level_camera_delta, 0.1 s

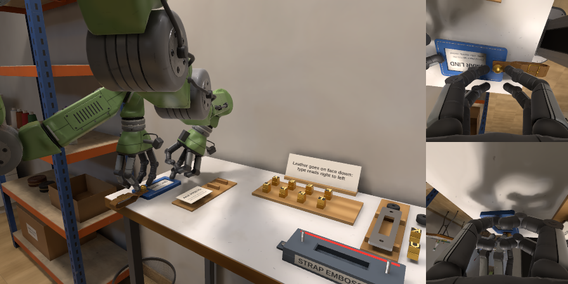R -123 314 770, -54 81 -22, 57 16 -80, 0, tips 0 0 147, 18 11 109, -18 11 108, -18 -11 109. L -208 304 695, -1 100 0, -51 0 -86, 25, tips 19 20 146, 18 -21 146, -18 -20 147, -18 20 147. Base. Camera 336, 0 27 96, 100 1 0

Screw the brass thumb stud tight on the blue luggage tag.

R501510497500500499500t507495504i500500500m500500500r500500501 L500500500500492500501t500500500i500500500m500500499r500500500 B500500500
